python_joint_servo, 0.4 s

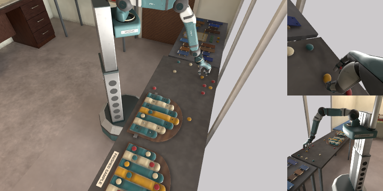R joints 27 81 78 -16 0, 615 -266 38, 0 0 -100, 89 -46 0, 23, tips 15 21 124, 15 73 125, 6 43 74. Torso joints 864. Base. Camera -189 -1177 997, 21 64 -74, 96 -29 2
arm.servo_j([0.472, 1.411, 1.368, -0.283, 0.004])
arm.gripper.move(0.023)
arm.move_thumb(0.015, 0.021, 0.124)
arm.move_index(0.015, 0.073, 0.125)
arm.move_middle(0.006, 0.043, 0.074)
torso.move(0.864)
base.move(0.000, 0.000, 0.000)

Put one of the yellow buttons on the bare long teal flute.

arm.servo_j([0.472, 1.481, 1.300, -0.284, 0.005])
arm.gripper.move(0.013)
arm.move_thumb(0.015, 0.028, 0.124)
arm.move_index(0.015, 0.066, 0.125)
